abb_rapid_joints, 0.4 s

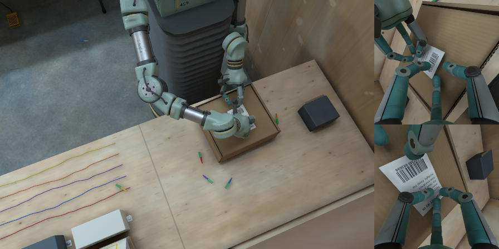R joints 67 13 -70 63 119 -83 26, 575 46 108, -9 60 -80, 80 52 30, 14, tips 0 -15 146, 13 8 147, -13 8 146. L joints 16 -2 -30 130 43 -131 132, 472 35 124, 65 -18 -74, -48 -85 -22, 29, tips 0 23 147, 20 -12 147, -19 -11 146. Torso joints 426. Base. Camera 860 -332 1243, -31 12 -94, 37 93 0
T_ROB_R: MoveAbsJ [67.5,13.3,-70.3,62.8,119.1,-83.4,26.0], vmax, fine, tool0;
T_ROB_R: g_MoveTo 14.4;
T_ROB_R: Set_thumb [0.0,-14.9,146.5];
T_ROB_R: Set_index [13.1,7.5,146.7];
T_ROB_R: Set_middle [-13.4,7.9,146.4];
T_ROB_L: MoveAbsJ [16.1,-2.2,-29.9,130.3,42.6,-130.9,131.9], vmax, fine, tool0;
T_ROB_L: g_MoveTo 29.2;
T_ROB_L: Set_thumb [0.0,22.8,146.5];
T_ROB_L: Set_index [19.6,-11.6,146.7];
T_ROB_L: Set_middle [-19.1,-11.5,146.2];
Set_torso [426.3];
Set_base [0.0,0.0,0.0];

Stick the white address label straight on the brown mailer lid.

T_ROB_R: MoveAbsJ [67.2,16.5,-71.0,70.5,118.3,-82.7,30.1], vmax, fine, tool0;
T_ROB_R: g_MoveTo 21.3;
T_ROB_R: Set_thumb [0.0,-21.1,149.0];
T_ROB_R: Set_index [13.4,8.0,146.1];
T_ROB_R: Set_middle [-17.6,8.1,148.5];
T_ROB_L: MoveAbsJ [16.3,-0.9,-21.2,137.3,52.7,-138.6,128.5], vmax, fine, tool0;
T_ROB_L: g_MoveTo 38.8;
T_ROB_L: Set_thumb [0.0,27.3,146.5];
T_ROB_L: Set_index [23.6,-13.6,146.7];
T_ROB_L: Set_middle [-23.6,-13.5,146.2];
Set_base [0.0,-0.1,0.0];
